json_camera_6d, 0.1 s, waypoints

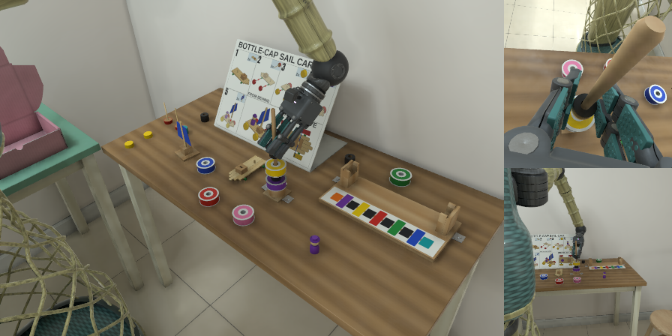R 52 -55 991, -58 79 18, -47 -51 72, 29. Camera 721, -7 -79 -61
{"arm": {"position": [0.052, -0.055, 0.991], "rotation": [-0.664, -0.337, -0.667, -0.469, -0.508, 0.723], "gripper": 0.029}}

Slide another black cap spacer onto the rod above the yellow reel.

{"arm": {"position": [0.053, -0.039, 1.004], "rotation": [-0.669, -0.329, -0.666, -0.468, -0.509, 0.722], "gripper": 0.025}}
